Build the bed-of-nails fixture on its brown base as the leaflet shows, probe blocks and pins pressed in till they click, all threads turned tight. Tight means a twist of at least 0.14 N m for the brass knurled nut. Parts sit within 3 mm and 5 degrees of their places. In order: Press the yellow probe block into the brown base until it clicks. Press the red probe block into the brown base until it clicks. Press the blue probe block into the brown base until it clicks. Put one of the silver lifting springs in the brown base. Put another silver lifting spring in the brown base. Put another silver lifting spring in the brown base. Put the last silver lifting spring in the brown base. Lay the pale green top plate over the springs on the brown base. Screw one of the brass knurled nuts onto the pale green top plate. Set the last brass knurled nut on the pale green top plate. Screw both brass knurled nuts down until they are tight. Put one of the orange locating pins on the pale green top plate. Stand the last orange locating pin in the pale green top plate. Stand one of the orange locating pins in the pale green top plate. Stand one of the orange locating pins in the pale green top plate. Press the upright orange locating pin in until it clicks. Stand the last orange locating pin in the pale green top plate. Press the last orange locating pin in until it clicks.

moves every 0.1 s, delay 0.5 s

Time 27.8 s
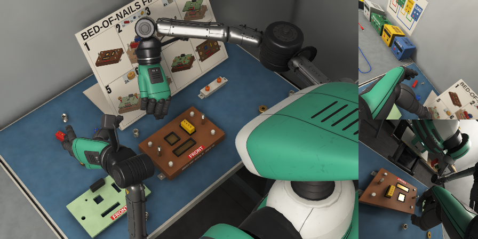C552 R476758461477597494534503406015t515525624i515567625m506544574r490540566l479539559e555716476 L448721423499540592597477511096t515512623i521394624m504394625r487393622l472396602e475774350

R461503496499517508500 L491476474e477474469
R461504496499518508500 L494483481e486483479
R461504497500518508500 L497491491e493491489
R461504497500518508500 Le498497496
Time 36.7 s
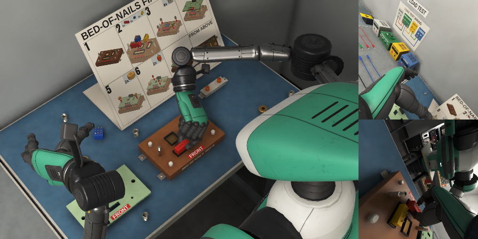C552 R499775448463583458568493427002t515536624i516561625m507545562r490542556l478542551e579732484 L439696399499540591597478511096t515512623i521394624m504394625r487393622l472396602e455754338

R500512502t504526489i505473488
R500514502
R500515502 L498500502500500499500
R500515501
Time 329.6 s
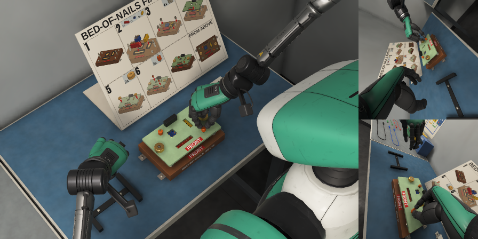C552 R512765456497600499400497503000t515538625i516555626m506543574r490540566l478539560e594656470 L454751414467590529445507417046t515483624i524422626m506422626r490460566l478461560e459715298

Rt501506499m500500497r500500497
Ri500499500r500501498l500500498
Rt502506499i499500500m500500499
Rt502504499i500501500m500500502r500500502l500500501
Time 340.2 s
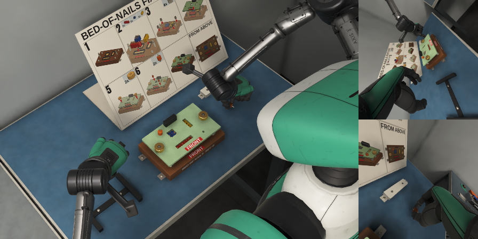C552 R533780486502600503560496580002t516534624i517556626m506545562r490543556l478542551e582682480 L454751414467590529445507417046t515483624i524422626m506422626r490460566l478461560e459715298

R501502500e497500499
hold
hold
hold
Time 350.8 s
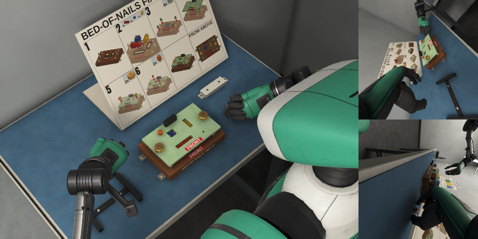C552 R533784484435558549439499421012t515528625i516566626m506544574r490540566l478539560e644704467 L454751414467590529445507417046t515483624i524422626m506422626r490460566l478461560e459715298

Rt500505498i501493497m500500499r500500499l501500499
Rt501510497i502489496m500500497r500500497l501500497
Rt502512496
Rm500500497r500500497l501500497
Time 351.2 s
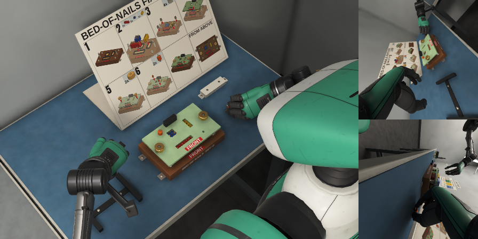C552 R533784484435558549439499421003t515533625i516559626m506544574r490540566l478539560e644704467 L454751414467590529445507417046t515483624i524422626m506422626r490460566l478461560e459715298

Rm500500497r500500497
Rt501510497i501490496m500500497r500500497l500500498
Rm500500497r500500497l500500498
R500500500
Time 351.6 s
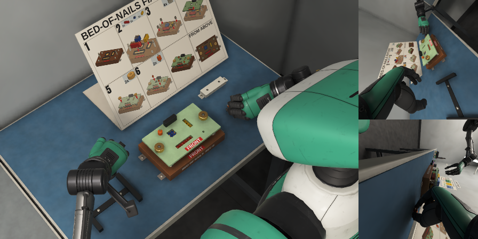C552 R533784484435558549439499421002t515533624i516557626m506544572r490540564l479539558e644704467 L454751414467590529445507417046t515483624i524422626m506422626r490460566l478461560e459715298

R500493500499500500500m500500497r500501497l500501498
R499480500499501500500
R497473497496502499500m500500497l500501498
R494476494491504496500m500500497r499501499l500501499
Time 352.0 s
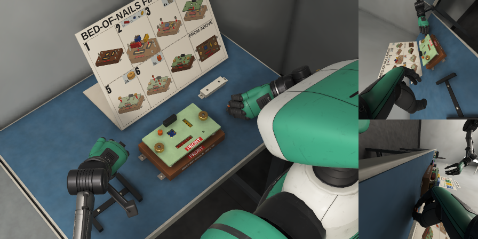C552 R533784484435558549439499421001t515534624i516557626m507544569r490540561l479539555e644704467 L454751414467590529445507417046t515483624i524422626m506422626r490460566l478461560e459715298

R493483492488506494500
R492487492487507495500
R492490492487507495500m500501499r500501499l500501499e495495504 Le500500499
R492492492486507494500e492494506 Le500500500
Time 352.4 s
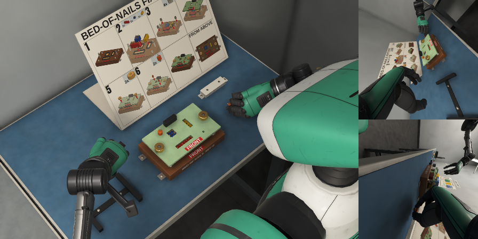C552 R533779484436559549438498422001t515534624i516557625m507544566r490541558l479540552e645700467 L454751414467590529445507417046t515483624i524422626m506422626r490460566l478461560e459715298

R491492491485507494500e487487509 Le500500499
R490490491485508494500e482478511
R489490490484508494500
R489490490484508493500
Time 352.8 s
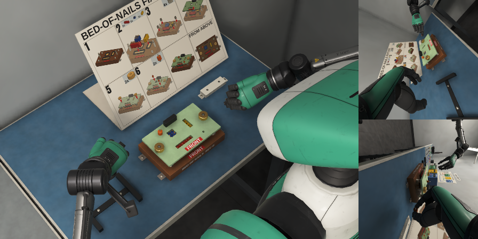C552 R530772480445571543431490428002t515534624i516557625m507544563r490542557l478541552e644697468 L454751414467590529445507417046t515483624i524422626m506422626r490460566l478461560e459715298

R490491490484508493500
R491490490484508493500
R491490491483508493500
R491491491483508493500
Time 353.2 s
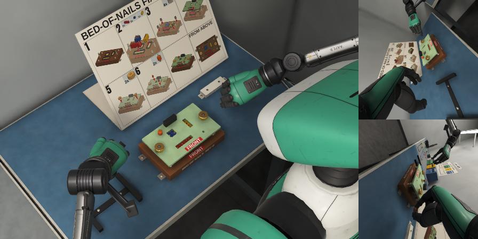C552 R527769477456584532422483439002t515534624i516557625m507545563r490542556l478542551e637688472 L454751414467590529445507417046t515483624i524422626m506422626r490460566l478461560e459715298

R491491491484508493500
R491491491484508493500
R491492491484508493500
R491492491484508493500
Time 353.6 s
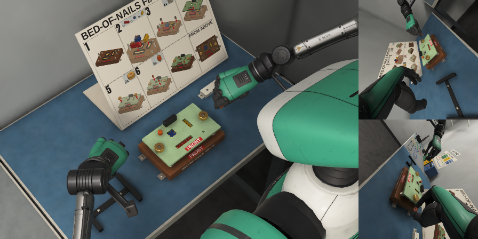C552 R523766472469594515414479454002t515534624i516557625m507545563r490542556l478542551e627679475 L454751414467590529445507417046t515483624i524422626m506422626r490460566l478461560e459715298

R491491491484508493500
R491491491484509493500
R491492491484508493500
R491493491484508493500
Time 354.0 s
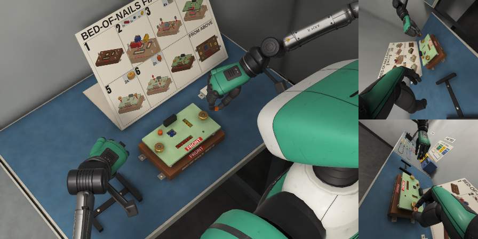C552 R520762467480598495407479470002t515534624i516557625m507545563r490542556l478542551e620674476 L454751414467590529445507417046t515483624i524422626m506422626r490460566l478461560e459715298

R491493491484508493500
R492494492484508493500e490501502
R492499491484508493500e489504503
R493508492486507494500e488509505
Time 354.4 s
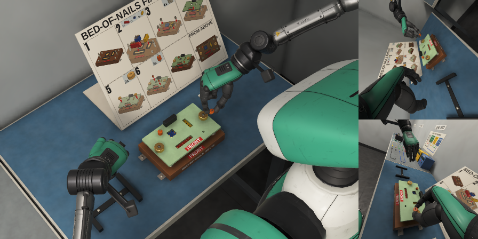C552 R516759463488596474402484487002t515534624i516557625m507545563r490542556l478542551e614670477 L454751414467590529445507417046t515483624i524422626m506422626r490460566l478461560e459715298

R495520495491505496500e489516507
R498526498495503498500
R500521499
R500511500
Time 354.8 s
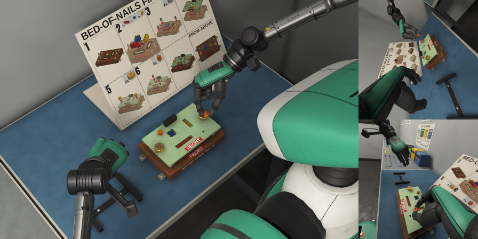C552 R513756458494588453400493501002t515534624i516557625m507545563r490542556l478542551e609670478 L454751414467590529445507417046t515483624i524422626m506422626r490460566l478461560e459715298

hold
R501501500
R500500500
hold
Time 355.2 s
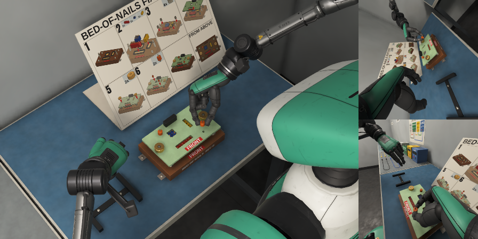C552 R511764456495582442400500508002t515534624i516557625m507545563r490542556l478542551e605677480 L454751414467590529445507417046t515483624i524422626m506422626r490460566l478461560e459715298

R500500500
hold
hold
R502501502500500501500
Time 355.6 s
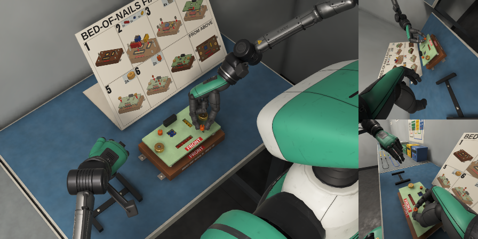C552 R511766456495582443400499508002t515534624i516557625m507545563r490542556l478542551e605678480 L454751413467590529445507417046t515483624i524422626m506422626r490460566l478461560e459715298

R504502503500500502500
R503503503
R501504501
hold
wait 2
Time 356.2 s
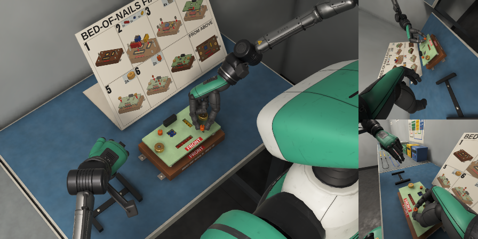C552 R512767456494582443400498508002t515534624i516557625m507545563r490542556l478542551e606679481 L454751414467590529445507417046t515483624i524422626m506422626r490460566l478461560e459715298

hold
hold
R500500499501500499500
R500501499502500499500
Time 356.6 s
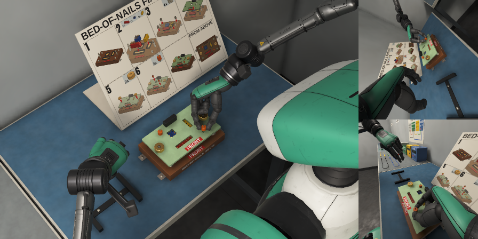C552 R512768457493582443400497508002t515534624i516557625m507545563r490542556l478542551e606680481 L454751414467590529445507417046t515483624i524422626m506422626r490460566l478461560e459715298

hold
R500501500
R501501500
hold
hold
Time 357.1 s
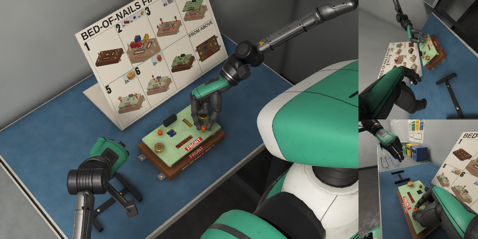C552 R512768457494582444400498508002t515534624i516557625m507545563r490542556l478542551e605679481 L454751414467590529445507417046t515483624i524422626m506422626r490460566l478461560e459715298

hold
hold
Rt501505499i501495499
Rt500499500i500499500
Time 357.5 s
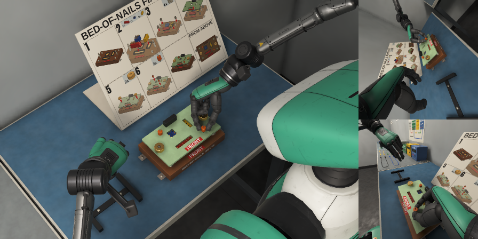C552 R512768457494583444400498508002t515534624i516557625m507545563r490542556l478542551e605679481 L454751414467590529445507417046t515483624i524422626m506422626r490460566l478461560e459715298

Ri500501500
Rt500498500i500501500
Rt500498500i500502500
Rt500498500i499503500
Rt500494500i499508499m500499504r500500503l500499503
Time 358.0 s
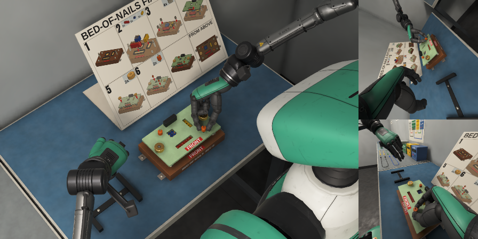C552 R512768457494583444400498508003t515534624i516558626m507545563r490542556l478542551e606679481 L454751414467590529445507417046t515483624i524422626m506422626r490460566l478461560e459715298

Rt500496500r500499504
Rm500499508r500497504l501498506
Rm499500505r500499505l500499503
Rm499501504r500500504l500500503
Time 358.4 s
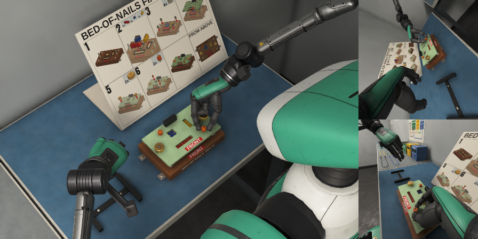C552 R512768457494583444400498508006t515531624i516559626m507545563r490542556l478542551e606679481 L454751414467590529445507417046t515483624i524422626m506422626r490460566l478461560e459715298

Rm500500502r500501503l500500502
Rm500500502r500500502
Rm500500502r500500502l501500501
Rm500500502l501500501
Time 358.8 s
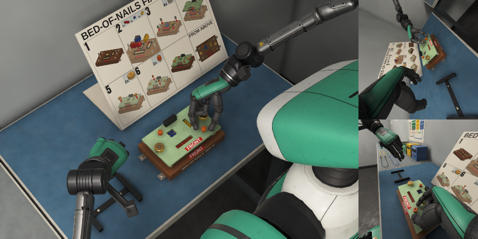C552 R512768457494583444400498508013t515527624i515567625m507544569r490540561l478540556e605679481 L454751414467590529445507417046t515483624i524422626m506422626r490460566l478461560e459715298

R500498500r500500501
R500494499501500500500l500499501
R500491499503499500500m500500501
R500490498505499500500
R500492498507499500500
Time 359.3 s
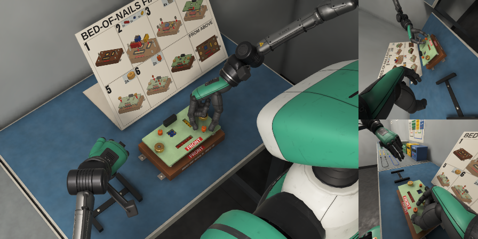C552 R512768457494583444400498508014t515527624i515567625m506544573r490541565l479540558e605679481 L454751414467590529445507417046t515483624i524422626m506422626r490460566l478461560e459715298

R500495498511499500500
R499497497513498499500
R499498497513498499500
R500499497513498500500
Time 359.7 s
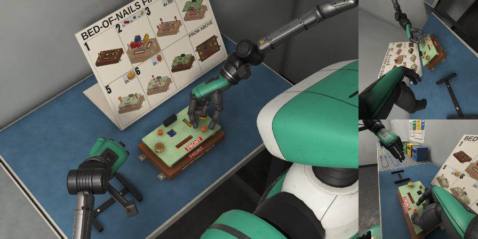C552 R512765456494585447400498507014t515527624i515567625m506544574r490540566l478539559e606676480 L454751414467590529445507417046t515483624i524422626m506422626r490460566l478461560e459715298

R500499497514498500500
R500499497514498500500
R500499497513498500500
R500499497512499500500
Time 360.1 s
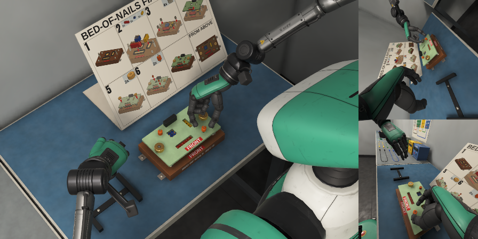C552 R512764456496593462400498504014t515527624i515567625m506544574r490540566l478539559e602667476 L454751414467590529445507417046t515483624i524422626m506422626r490460566l478461560e459715298

R499499497510499500500e488486490
R499499498509499500500e496495496
R501500499508499500500e501499500
R502501499506499499500e501501501
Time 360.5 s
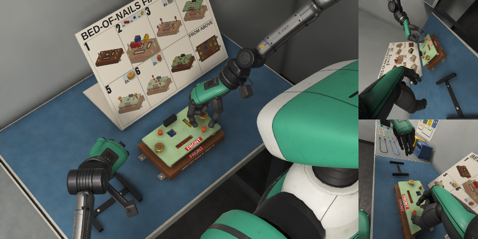C552 R512764456497598482400497501014t515527624i515567625m506544574r490540566l478539559e595657471 L454751414467590529445507417046t515483624i524422626m506422626r490460566l478461560e459715298

R501500499504499500500
R500500499503499500500
hold
hold
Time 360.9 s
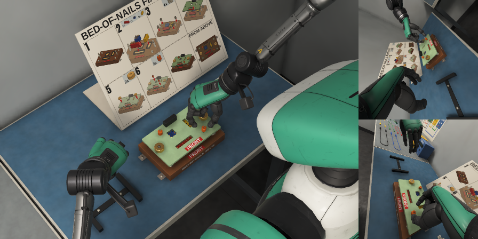C552 R512764456497600495400497499014t515527624i515567625m506544574r490540566l478539559e593654469 L454751413467590529445507417046t515483624i524422626m506422626r490460566l478461560e459715298

hold
hold
hold
hold
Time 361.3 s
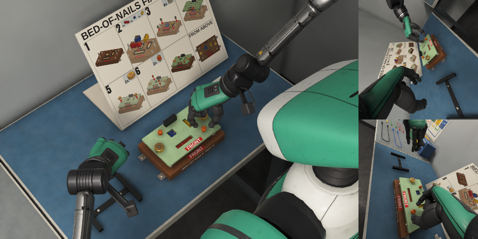C552 R512764455497600500400497498014t515527624i515567625m506544574r490540566l478539559e593654469 L454751414467590529445507417046t515483624i524422626m506422626r490460566l478461560e459715298

R501501501t500503500i500498500
R502503501t500505500i500496500e504505504
R501503501e504506505
Rt500504500i500496500e503505504
R500500500i500496500
Ri500498500
Rt501506498i501494498m500500498r500500498l501500499
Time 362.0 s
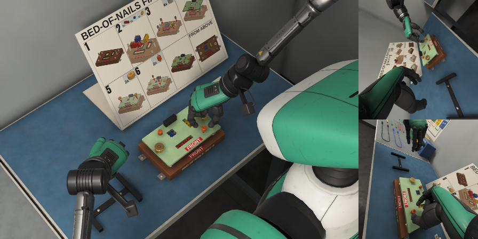C552 R512765456497600500400497498010t515529624i515566625m506544574r490540566l478539559e593655470 L454751414467590529445507417046t515483624i524422626m506422626r490460566l478461560e459715298

R500500500t500501500i500499500m499500500r500500501l501500500
Rt500503499i500497499m500500499r500500499l500500499
Rt500506498i501494498m500500497r500500497l500500498
Rt500498501i500501501m500500501r500500501l500500501
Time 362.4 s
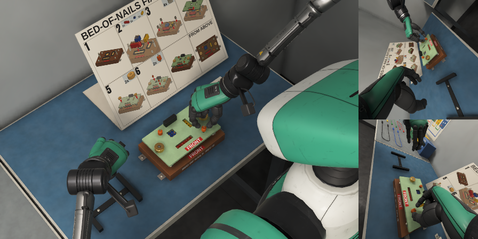C552 R512765456497600500400497498005t515533624i515561625m506544574r490540566l478539559e594656471 L454751414467590529445507417046t515483624i524422626m506422626r490460566l478461560e459715298

Rt500499501i500502501m500500502r500500501l500500501
Rt500503499i500498499m500500499r500500499l500501499
Rt500498501i500502501m500500501r500500501l500500501
Ri499503501
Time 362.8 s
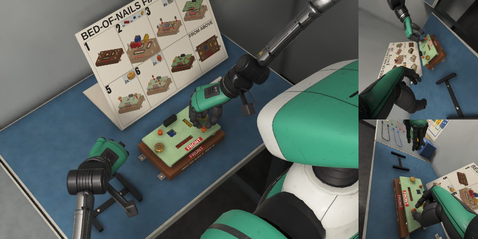C552 R512765456497600500400497498000t515537623i516556624m506544572r490540564l479539558e594656471 L454751414467590529445507417046t515483624i524422626m506422626r490460566l478461560e459715298

Rl500500501
Rt500498500
hold
hold
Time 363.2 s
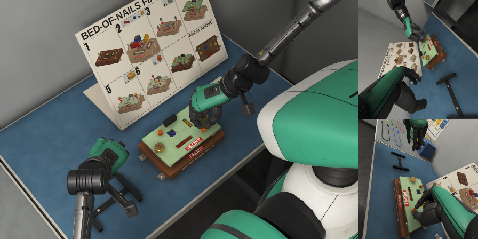C552 R512765456497600500400497498000t515538623i516557624m506544573r490540564l478539558e594656471 L454751414467590529445507417046t515483624i524422626m506422626r490460566l478461560e459715298

hold
hold
R500500500
R500501500
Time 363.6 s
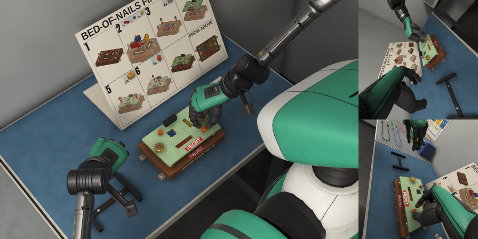C552 R512765456497600500400497498003t515534624i516560625m506543574r490540566l478539559e594656471 L454751414467590529445507417046t515483624i524422626m506422626r490460566l478461560e459715298

Re503505503
hold
hold
hold
hold
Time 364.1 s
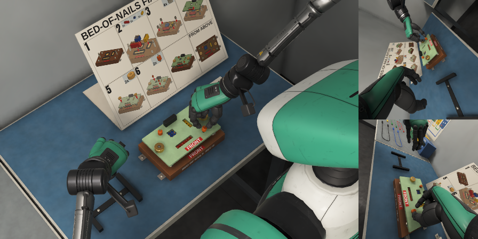C552 R512765456497600500400497498003t515533624i516560625m506543574r490540566l478539559e594657471 L454751414467590529445507417046t515483624i524422626m506422626r490460566l478461560e459715298

Rt500505500i501496500
R499499500
Rt500499500i500496500
Rt500498500i500496500
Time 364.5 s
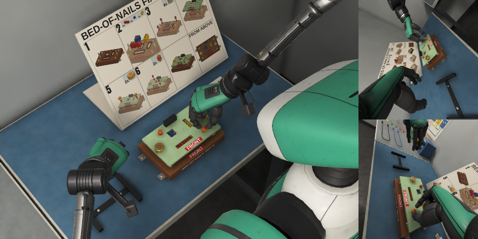C552 R512766456497600500400497498004t515533624i516560625m506543574r490540566l478539559e595658471 L454751414467590529445507417046t515483624i524422626m506422626r490460566l478461560e459715298

Ri500496500
Rt500501500
Rt501506499i501497499m500500499r500500499
Rt501507498i501496498m500500497r500500497l501500497
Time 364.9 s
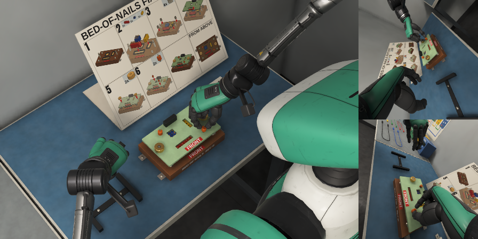C552 R512765456497600500400497498000t515536625i516557625m506543574r490540566l478539559e595657471 L454751414467590529445507417046t515483624i524422626m506422626r490460566l478461560e459715298

Rt501507498i501495498
Rm500500497r500500497
Rt500505499m500500497r500500497l500500498
Rm500500497r500500497l500500498
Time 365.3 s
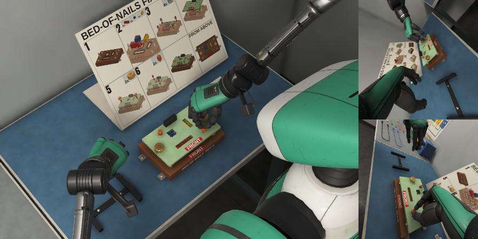C552 R512765456497600500400497498000t515534625i516553626m506543574r490540566l478539559e595657471 L454751414467590529445507417046t515483624i524422626m506422626r490460566l478461560e459715298

Rm500500497l500501498
hold
Rm500501498r500501499l500501499
hold
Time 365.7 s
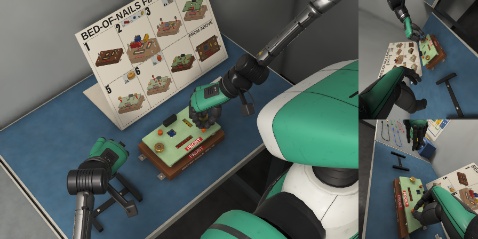C552 R512765456497600500400497498000t515538624i517552625m506544571r490540563l479539556e595657471 L454751414467590529445507417046t515483624i524422626m506422626r490460566l478461560e459715298

hold
R500501500e503505504
R500502500e504507505
R500503501e503507505
R500504501e504507505
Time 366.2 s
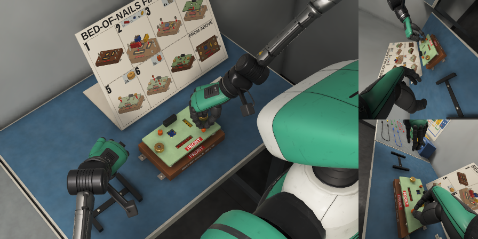C552 R512765456497600500400497498000t515538624i517553625m506544567r490541560l478541554e595657471 L454751414467590529445507417046t515483624i524422626m506422626r490460566l478461560e459715298

Re502505503
hold
hold
hold
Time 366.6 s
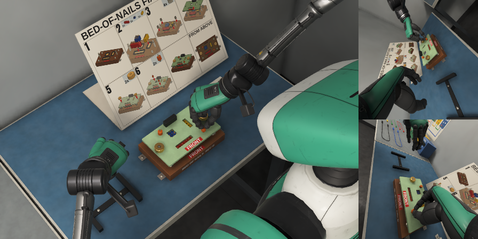C552 R512766456497600500400497498000t515538624i517553625m506545566r490541560l478541554e596659473 L454751413467590529445507417046t515483624i524422626m506422626r490460566l478461560e459715298

hold
R500504500t501507498i501493498m500500499r499501499l500500499
R500505500m500500498r500501498
R501506501m500500498r500501498l500501498
R501508501t501508498m500500498r500501498
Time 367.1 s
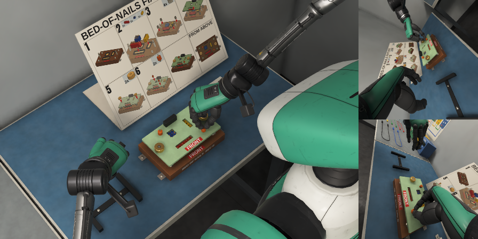C552 R512766456497600500400497498000t515538624i517552625m506545566r490541560l478541554e596660473 L454751413467590529445507417046t515483624i524422626m506422626r490460566l478461560e459715298

R501509501
R501510502
R501510502
R501511502
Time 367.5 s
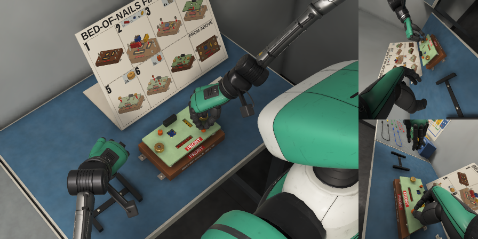C552 R512766456497600500400497498000t515538624i517552625m506545565r490542558l478541552e596660473 L454751413467590529445507417046t515483624i524422626m506422626r490460566l478461560e459715298

hold
hold
hold
hold
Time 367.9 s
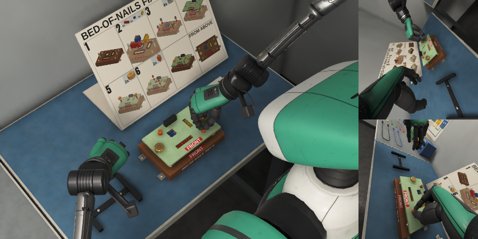C552 R512766455497600500400497497000t515538624i517552625m506545564r490543557l478542552e596661474 L455751413467590529445507417046t515483624i524422626m506422626r490460566l478461560e459715298

hold
R501511502
R501512503
R501513503
R502512503
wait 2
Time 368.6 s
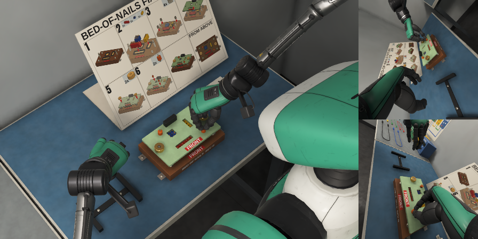C552 R512767455497600500400497497000t515538624i517552625m506545564r490543557l478542552e596661474 L455751413467590529445507417046t515483624i524422626m506422626r490460566l478461560e459715298

hold
hold
hold
R501509502
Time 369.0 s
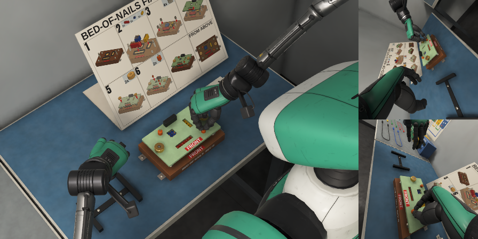C552 R512767456496600500400496497000t515538624i517551625m506545564r490543557l478542552e596662474 L455751413467590529445507417046t515483624i524422626m506422626r490460566l478461560e459715298

R501506501
R501502501
R501499500
R500499500
Ri501492497m500500499r500501499l500500499
Re503504503
hold
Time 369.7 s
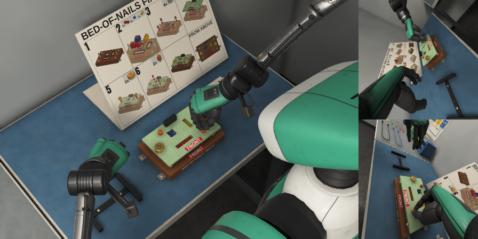C552 R512767456497600500400497498000t515538624i517552625m506545564r490543557l478542552e596661474 L454751413467590529445507417046t515483624i524422626m506422626r490460566l478461560e459715298

hold
hold
hold
Rt501506498i501494498
